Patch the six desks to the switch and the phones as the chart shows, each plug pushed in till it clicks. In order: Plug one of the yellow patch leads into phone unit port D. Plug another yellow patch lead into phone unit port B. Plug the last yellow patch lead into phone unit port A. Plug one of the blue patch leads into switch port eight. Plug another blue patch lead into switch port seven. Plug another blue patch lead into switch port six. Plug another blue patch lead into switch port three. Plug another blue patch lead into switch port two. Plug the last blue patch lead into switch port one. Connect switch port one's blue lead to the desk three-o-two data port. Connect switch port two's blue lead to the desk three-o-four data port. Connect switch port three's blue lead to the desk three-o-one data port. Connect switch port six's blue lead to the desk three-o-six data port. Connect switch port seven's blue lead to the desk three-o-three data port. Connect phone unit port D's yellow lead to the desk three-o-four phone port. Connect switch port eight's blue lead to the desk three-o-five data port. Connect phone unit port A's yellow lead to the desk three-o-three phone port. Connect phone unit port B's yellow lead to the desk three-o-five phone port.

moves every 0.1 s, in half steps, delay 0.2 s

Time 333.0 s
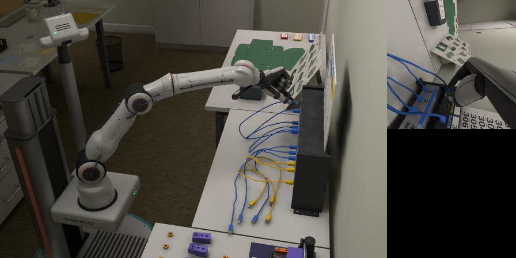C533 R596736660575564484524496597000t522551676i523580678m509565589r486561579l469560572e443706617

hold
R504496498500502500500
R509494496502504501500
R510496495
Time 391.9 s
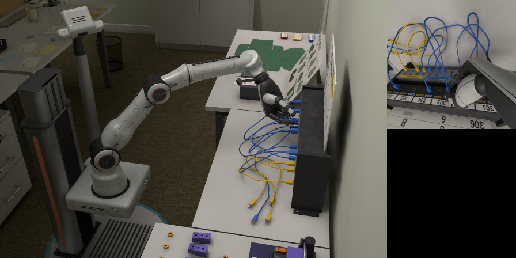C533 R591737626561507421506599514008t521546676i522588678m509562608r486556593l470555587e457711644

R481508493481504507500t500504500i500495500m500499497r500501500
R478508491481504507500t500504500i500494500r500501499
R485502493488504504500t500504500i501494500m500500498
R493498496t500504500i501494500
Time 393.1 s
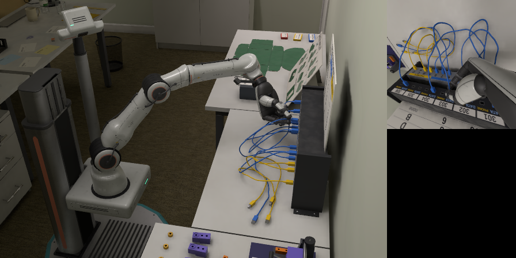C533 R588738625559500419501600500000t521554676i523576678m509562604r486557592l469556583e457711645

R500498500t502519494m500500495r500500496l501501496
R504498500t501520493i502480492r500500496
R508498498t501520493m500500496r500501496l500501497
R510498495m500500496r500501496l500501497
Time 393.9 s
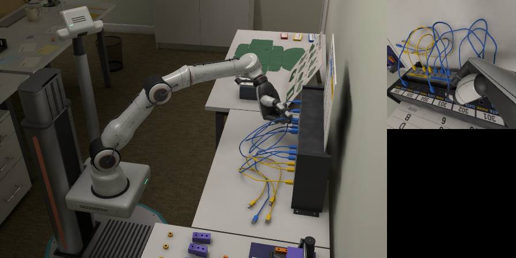C533 R589738625558500419500600501000t522554676i523574678m509562593r486558582l470558575e458712646

R519496493
hold
Rm500501499r499502499
R512494496
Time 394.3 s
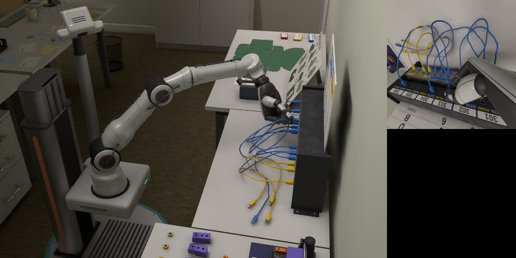C533 R590739625558501419500600501000t525554677i523574678m509564590r486560580l469559572e460714646

R509494496
R502494494
R494494494
R494494494t498513495i502489495m500498504r500499502l501499502
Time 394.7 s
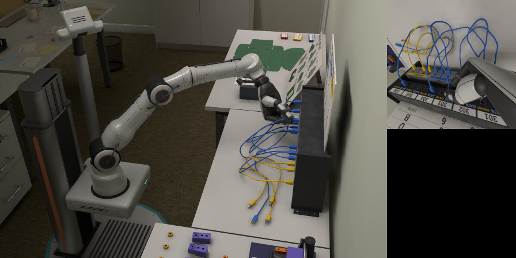C533 R590739625558501419500600501000t525554677i523574678m509564589r485561579l469559572e460714646

Rt498502499i500502499m500499505r500497509l501497508
Rt498494500i499511500m500498514r500499509l501498508
Rt498493500i499511500r500498507l500498505
Rt498493500i498510500r500499505l500500502
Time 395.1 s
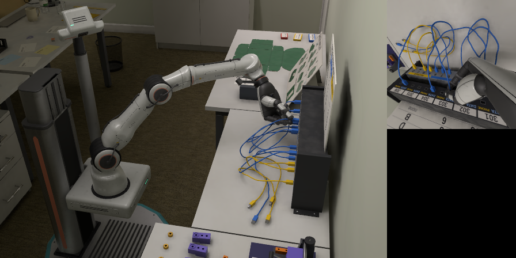C533 R589738624559500419500600500000t523554676i523576678m509563594r486558585l469557577e458712645

Rt499497500i499504500m500500503r500499506l501500502
Ri500500501m500500502r500499507l501500502
Rt500501500i500499500r500500508l501500502
Ri500499500r500500507l500500502
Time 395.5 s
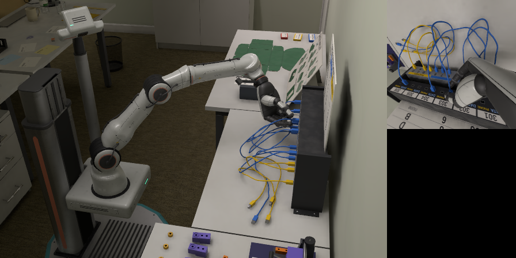C533 R589738624559500420501600501006t521547676i522586678m509562605r486557591l469556581e458712645

hold
Rr500501504l501499502
Rl501499501
Rr500501502
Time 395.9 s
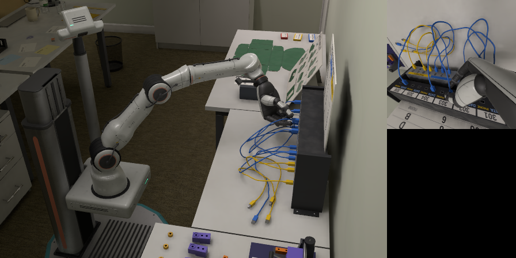C533 R589738625560500420501600501005t521548676i522585678m509562606r486556596l469556584e458712645

hold
Rr500501501
R490502505
R478502519t501498500i500502500r499501500
R458500540t500492500i499507500r499501499
R435498554501504498500t500487500i499513500r500500498
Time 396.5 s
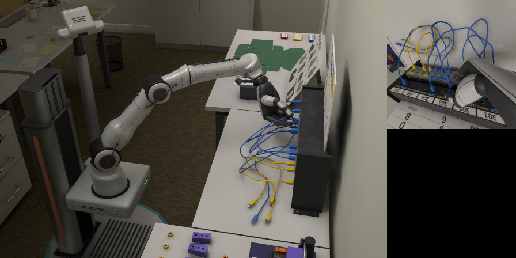C533 R589738625560500420501600501005t521548676i522585678m509562606r486556597l470555585e457711645

R423494543507510493500t500487500i499513500r500500497
R425496517513520487500
R435496494518526483500
R439496485519528481500
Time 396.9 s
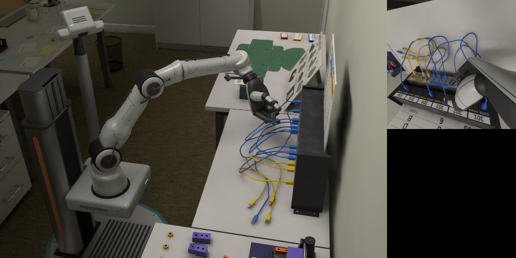C533 R576738634557500418503600502022t521536676i522597678m509562606r486557595l470555584e449705647

R441494481519528481500
R442496482519528481500
R444496481519528481500
R444494481519528481500
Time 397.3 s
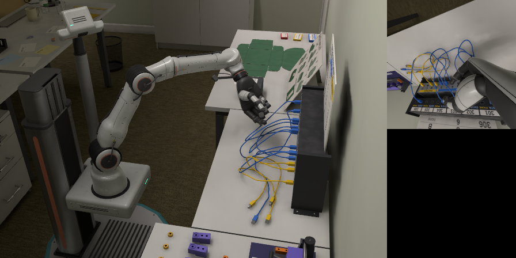C533 R562738632541505409518597513027t521533676i521600678m509562606r486557594l470555584e441700644

R444494481519526481500
R444494481517526480500
R447494478517526480500
R454496476519528481500
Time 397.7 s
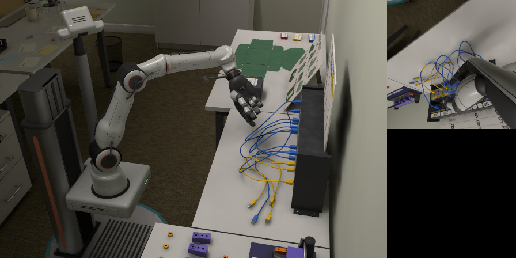C533 R549738628523513404536591521027t521532676i521600678m509562606r486557594l470555584e433695640

R462498471519528481500
R470500469519526481500
R478500464519526481500
R487502461517526480500
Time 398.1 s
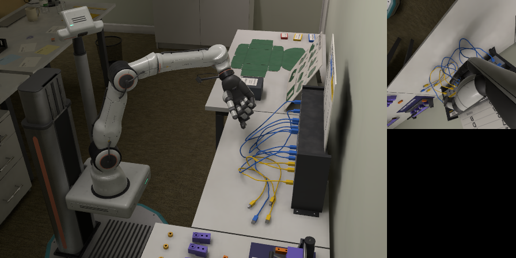C533 R539738623507524403553581524028t521532676i521600678m509562606r486557594l470555584e426691636

R492504457517526480500
R497506453519526481500
R499504452519526481500
R501504453517526480500
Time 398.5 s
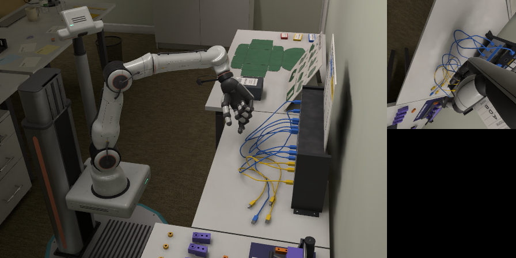C533 R535739615492537408569569522027t521532676i521600678m509562606r486557594l470555584e422690632

R499504452518524479500
R501506451518524479500
R498506451517526480500
R498506451517526480500
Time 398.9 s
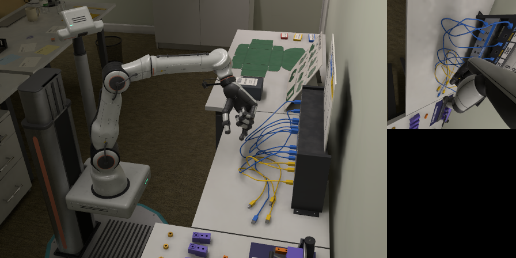C533 R534742605481552417582555515028t521532676i521600678m509562606r486557594l470555584e421689629

R498504451517524480500
R498504451518524479500
R497506453517524480500
R498506451517526480500
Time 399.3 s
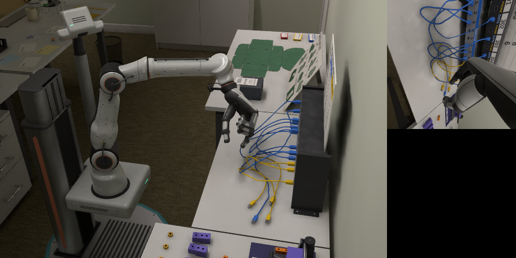C533 R534744595474566429591540504028t521532676i521600678m509562606r486557594l470555584e419689626

R498506451517526480500
R496506450517526480500
R495506452516524479500
R495508452516524479500
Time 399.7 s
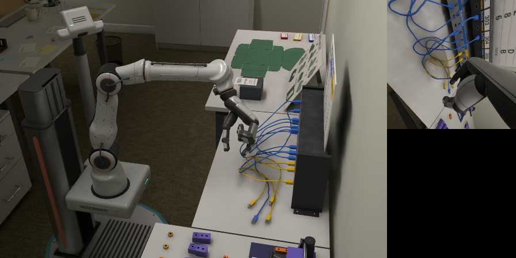C533 R534747586472579445596527490028t521532676i521600678m509562606r486557594l470555584e417688624

R496508450518526479500
R495506452518526479500
R493506451517526480500
R495508452516524479500
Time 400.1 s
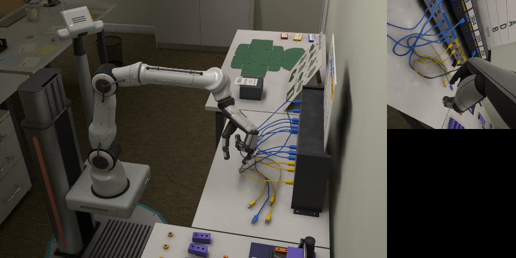C533 R533749576476589461596515474028t521532676i521600678m509562606r486557594l470555584e414688622

R498512451516526479500
R499518450517526480500
R506530449517526480500
R513542446517526480500
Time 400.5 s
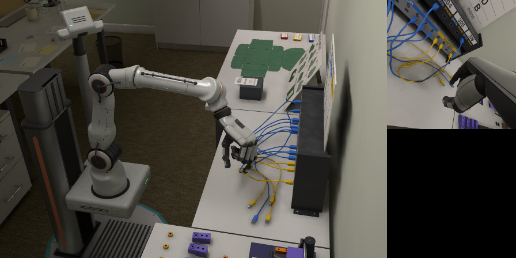C533 R533752566484596478590505457028t521532676i521600678m509562606r486557594l470555584e412688621

R522556447516526479500
R529564447516526479500
R526562455513522482500
R520548465509516486500
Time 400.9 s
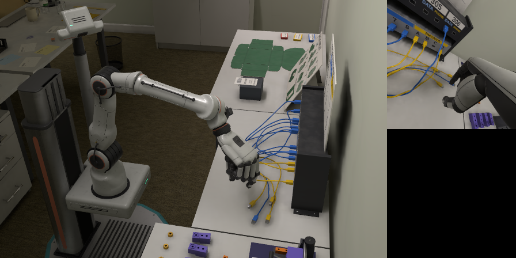C533 R537761556496600493580500441028t521532676i521600678m509562606r486557594l470555584e416688617

R512526481503508492500
R503508495499502497500
hold
hold
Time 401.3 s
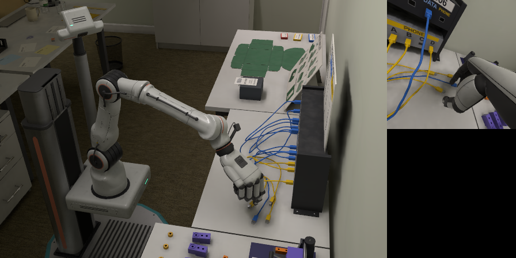C533 R542772549505600502572498431028t521532676i521600678m509562606r486557594l470555584e421690613

hold
R499498502500500500500
R499500502t500504500i500496500
R501508503t500509500i500490500
R503516502501498498500t500503500i500497500
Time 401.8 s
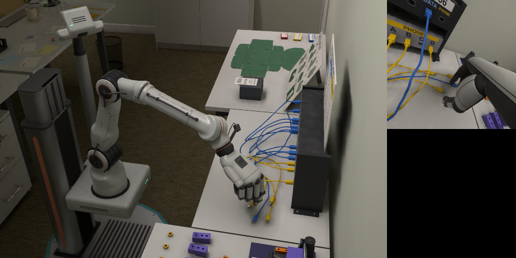C533 R542772549505600501572497431028t521532676i521600678m509562606r486557594l470555584e421690614

R503518502t500499500i500499500
R503518502500496500500t500502500i500496500
R504520505t500503500
R505520503501498498500i500495500
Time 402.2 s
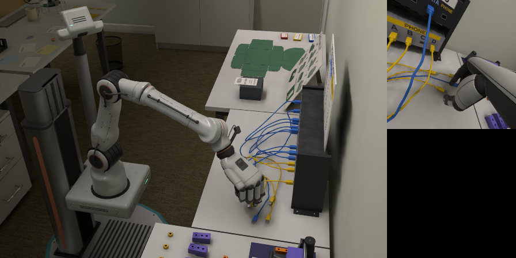C533 R543775549505600502573497431020t521537676i522595678m509562606r486557594l470555584e422690613

R506514506t500504501
R506510509
R509506513t500501500i500498500
R509504513t500502500i500499500
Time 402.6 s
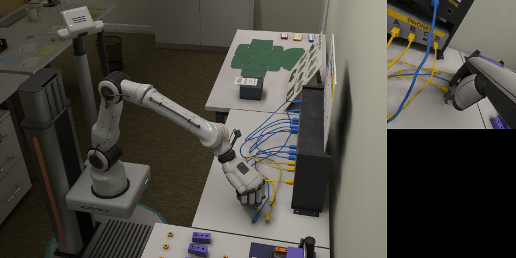C533 R544779550506600503574498433014t521540677i522590678m509562606r486557594l470555584e423691612

R506506509
R502506504
R499506502
hold
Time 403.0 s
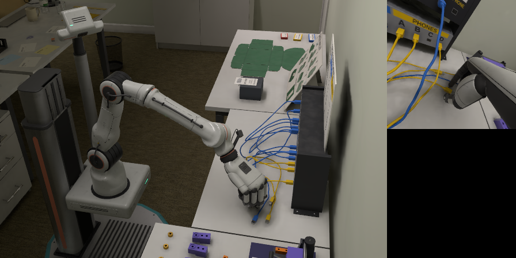C533 R546780552506600502574497433011t521543677i522589678m509562606r486557594l470555584e425691612

hold
Rt500506500i500495500
Ri501494500
Rt501507500i501494500
Rt501508499i501494500
Rt500508499i500494500
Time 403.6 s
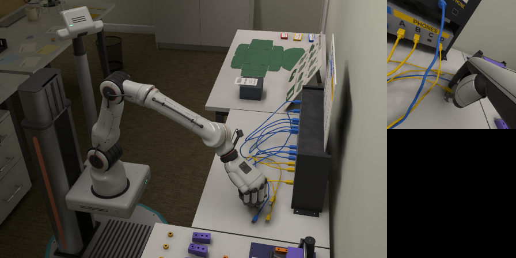C533 R546780552506600503574498433007t521545678i522585679m509562606r486557594l470555584e425691612

Rt500507499i500494500
Rt500506498i500495498m500500499
Rt501512496i502489495m500500496r500501496l500501497
R498506499t502518494i503483493m500499495r500500496l501500496
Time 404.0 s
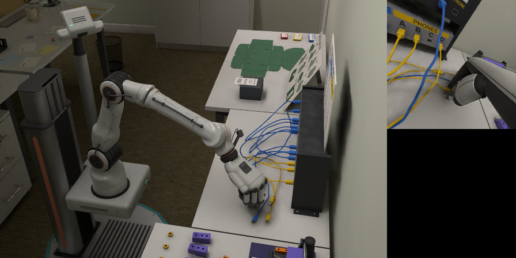C533 R547780553506600503574498433000t521550677i523580679m509562606r486557594l470555584e425691612

Rt502519494m500500495r500500496l501501496
Ri503483494m500500495r500500496l501501496
Rm500500496r500500496
Rm500500496r500501496l501501497
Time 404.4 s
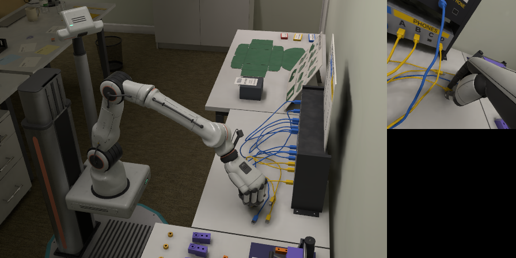C533 R547781552506600503574498433000t521551677i523579678m509562601r486557590l470556581e425691612

Rm500500496r500501496l500501497
hold
R498502499m500500496r500501496l500501497
R498492499m500500496r500501496l500501497
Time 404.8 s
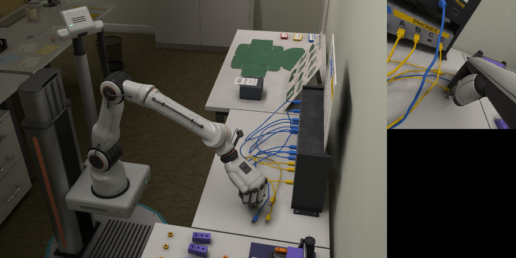C533 R547781552506600503574498433000t521551677i523579678m509562596r486558585l470558577e425691612

R498478499500498500500
R497464498498494499500m500501497r499502498l500501498
R492462497500488500500
R484472495500478500500
